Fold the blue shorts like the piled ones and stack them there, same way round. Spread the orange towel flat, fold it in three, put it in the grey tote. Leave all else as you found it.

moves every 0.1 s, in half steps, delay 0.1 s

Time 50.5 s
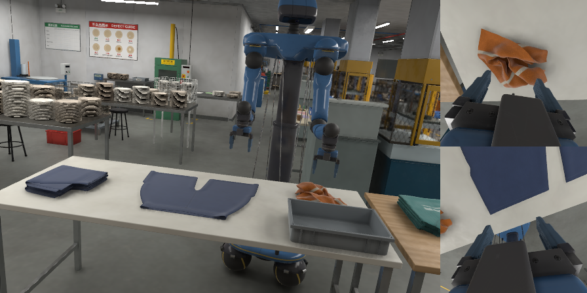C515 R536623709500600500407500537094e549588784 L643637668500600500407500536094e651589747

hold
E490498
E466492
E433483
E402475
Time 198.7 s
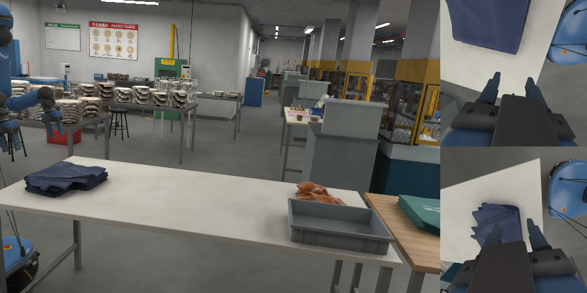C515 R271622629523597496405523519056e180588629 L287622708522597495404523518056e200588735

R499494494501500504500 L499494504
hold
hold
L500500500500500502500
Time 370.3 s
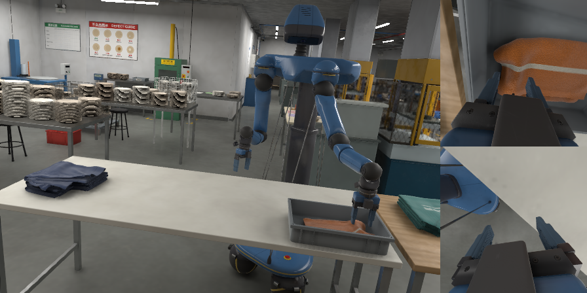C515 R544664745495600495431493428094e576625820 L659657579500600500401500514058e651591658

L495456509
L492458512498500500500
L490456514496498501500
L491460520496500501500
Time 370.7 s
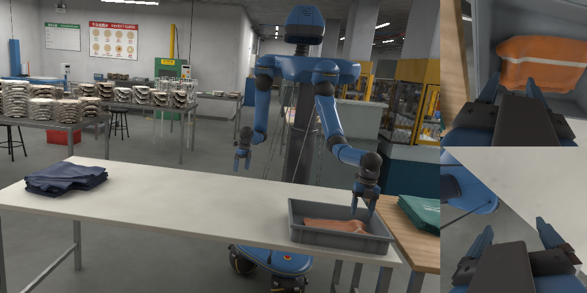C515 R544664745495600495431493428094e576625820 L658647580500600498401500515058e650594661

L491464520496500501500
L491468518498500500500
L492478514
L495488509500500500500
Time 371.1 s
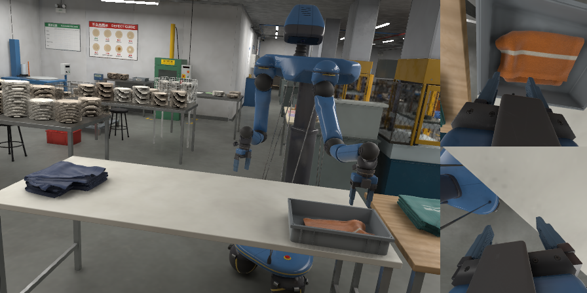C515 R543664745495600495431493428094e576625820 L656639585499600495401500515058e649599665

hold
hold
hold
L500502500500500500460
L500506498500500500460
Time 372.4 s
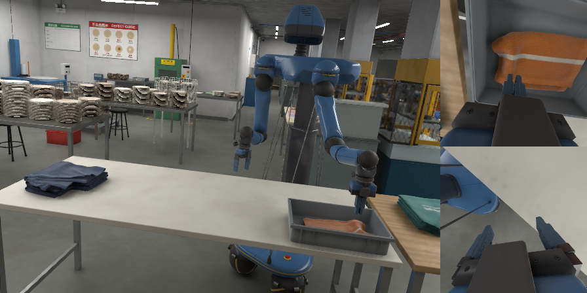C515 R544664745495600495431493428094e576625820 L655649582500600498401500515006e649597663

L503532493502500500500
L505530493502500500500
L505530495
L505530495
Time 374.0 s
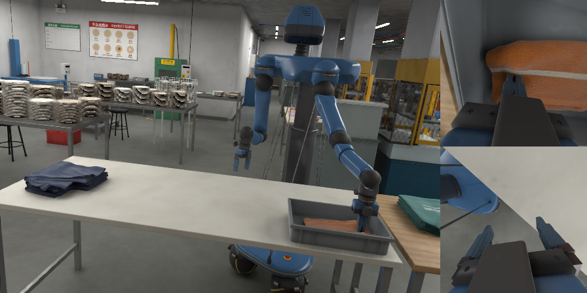C515 R543664745495600495431493428094e576625820 L660667579500600500401500515006e652588656

hold
L502502500
L502506500
hold
L500504500
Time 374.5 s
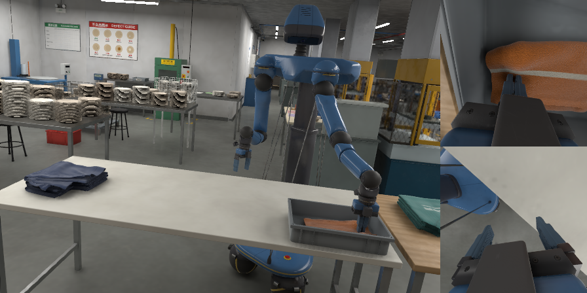C515 R543664745495600495431493428094e576625820 L660667579500600500401500515006e652587656

L500504500
L500504500
L500506502
hold
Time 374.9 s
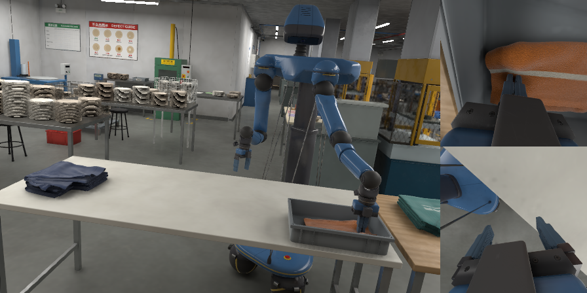C515 R543664745495600495431493428094e576625820 L660667579500600499401500515006e652587655

hold
L500506502
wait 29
L500500502
L500494502
L500482502502500500500
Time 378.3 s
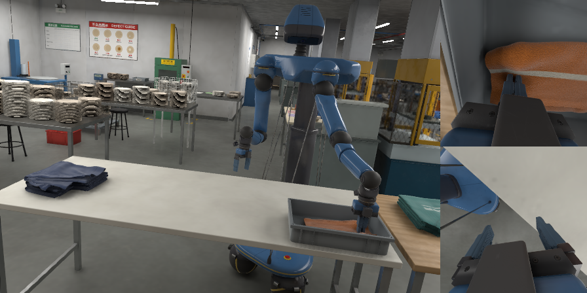C515 R543664745495600495431493428094e576625820 L660667579500600499401500515006e652587656

L500470500502500500540
L500462500500500500540
L500458502500500500540
L501458504502500500540
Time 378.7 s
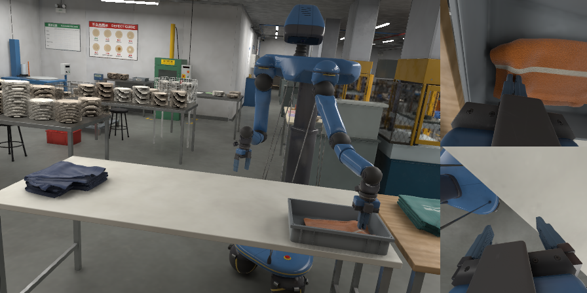C515 R544664745495600495431493428094e576625820 L660662579500600500401500515006e652590657

L501458504500500500540
L501460508498500500540
L502460514498500500540
L504462522498500500533
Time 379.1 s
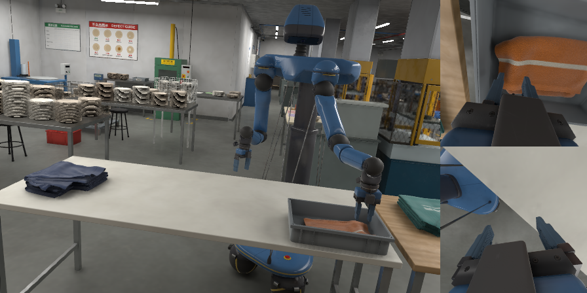C515 R543664745495600495431493428094e576625820 L660652580500600499401500515047e652593660

L504464526
L504468526498500500500
L504474524
L505482517
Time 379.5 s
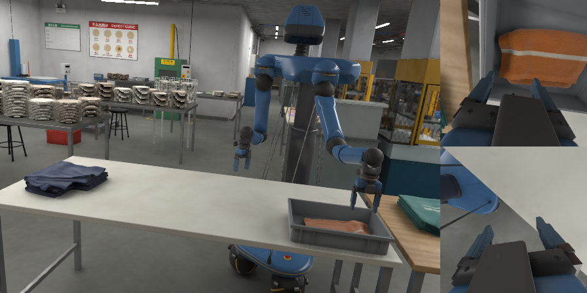C515 R543664745495600495431493428094e576625820 L661644585500600498401500515080e652598665

L504490510
L501496504
L500498502
hold
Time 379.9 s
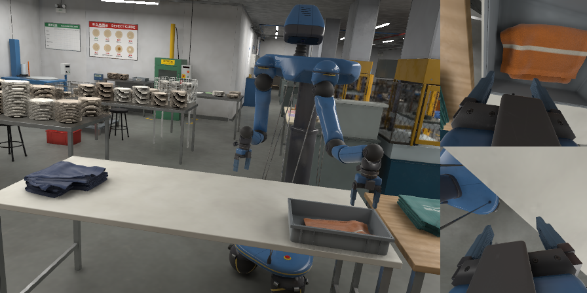C515 R544664745495600495431493428094e576625820 L662642588500600498401500515080e652600666

hold
L496500503498500500514
L493498507
L486498515496502501500
L479496518494502501500
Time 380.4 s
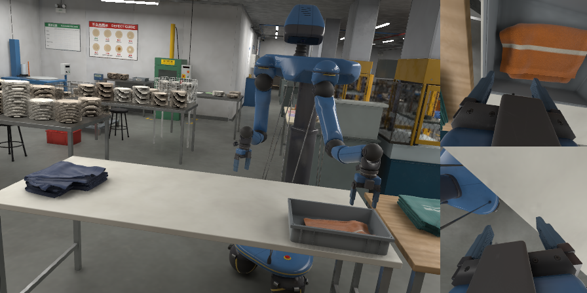C515 R544664745495600495431493428094e576625820 L661642588499600497401500515081e652601667

L470494527492504501500
L463494535490504502500
L456494540488504502500
L449494545486506502500
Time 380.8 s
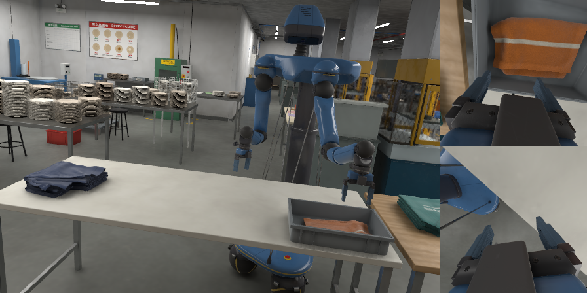C515 R544664745495600495431493428094e576625820 L655641594498600491401500517094e649608675

L442496551485508505500
L440496553485508505500
L440496553485508505500
L438496553485508505500
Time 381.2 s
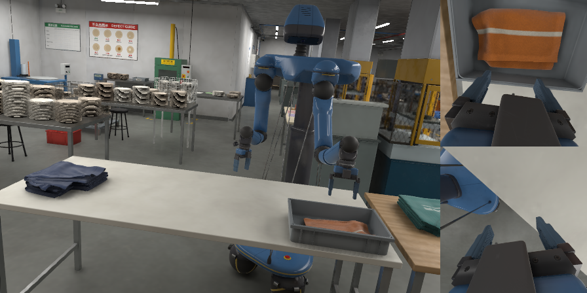C515 R543664745495600495431493428094e576625820 L641639606495597477403500523094e643618693

L438498553484506503500
L438500553486508502500
L436500554490510504500
L436502554496512503500
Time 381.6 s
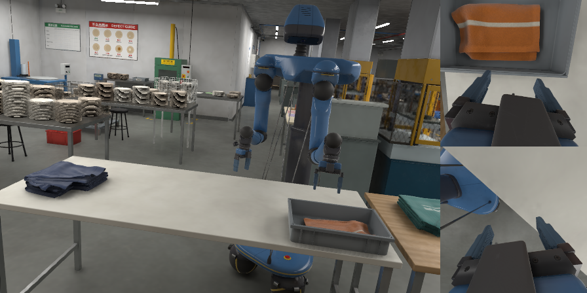C515 R543664745495600495431493428094e576625820 L628639617491594468404501528094e641622705

L438504553500514502500
L437506556500516500500
L437508556500516500500
L436508554500514502500
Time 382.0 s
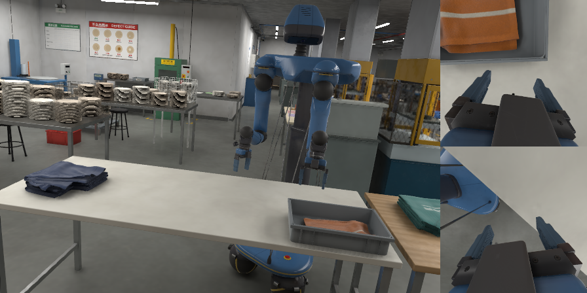C515 R543664745495600495431493428094e576625820 L614640629487594467407501538094e640624715

L436510554498514502500
L437512556498514502500
L436512554500514502500
L436512552500514500500
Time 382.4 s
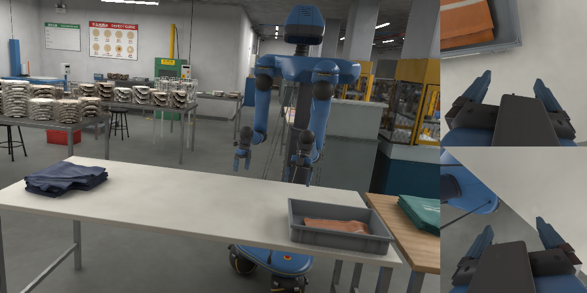C515 R543664745495600495431493428094e576625820 L598642643483593468413500548094e641625724

L438516551500514500500
L443516546500512502500
L450514541500512502500
L457510534500510502500
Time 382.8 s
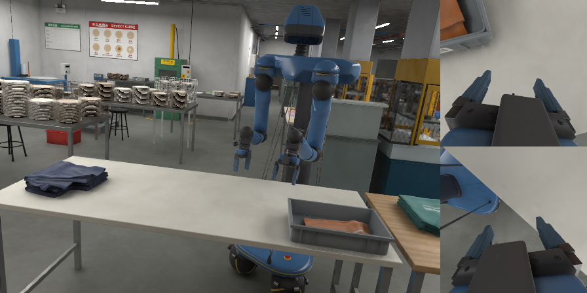C515 R543664745495600495431493428094e576625820 L587645652480593469417501556094e642626727

L466508526500508502500
L473508521500506500500
L482506513500504500500
L489502508
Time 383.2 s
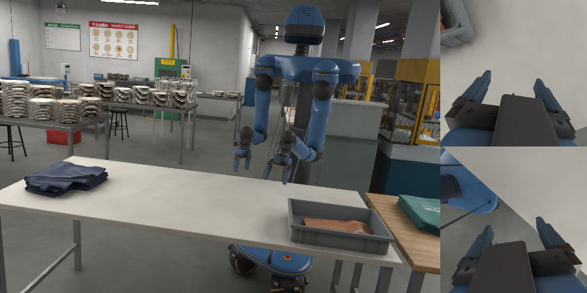C515 R543664745495600495431493428094e576625820 L579647659478593470421501561094e643626728

hold
hold
hold
L500500500
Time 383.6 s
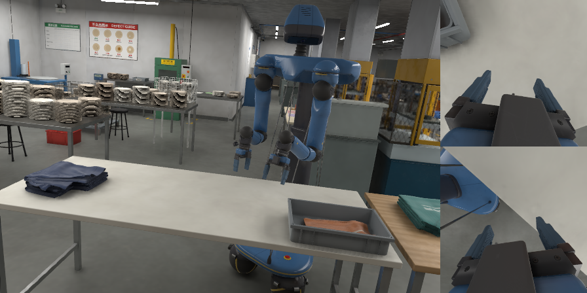C515 R543664745495600495431493428094e576625820 L577648660477593470421500562094e643626728

hold
hold
hold
hold
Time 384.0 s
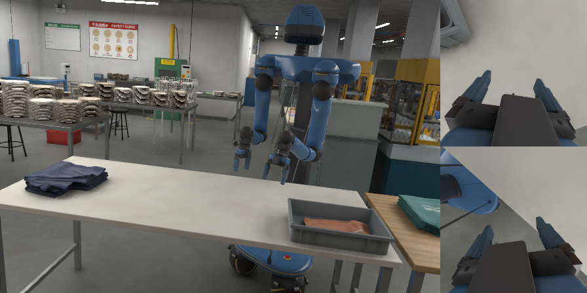C515 R543664745495600495431493428094e576625820 L577648660477593471421500562094e643626728

hold
hold
hold
hold
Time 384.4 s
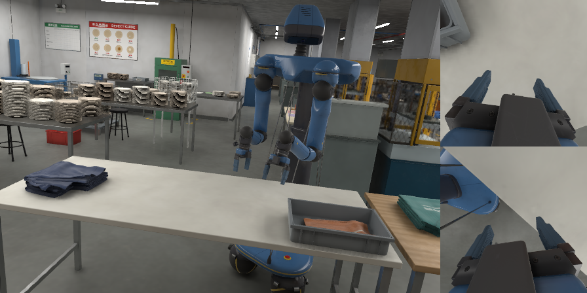C515 R543664745495600495431493428094e576625820 L577648660477593471421500562094e643626728

done
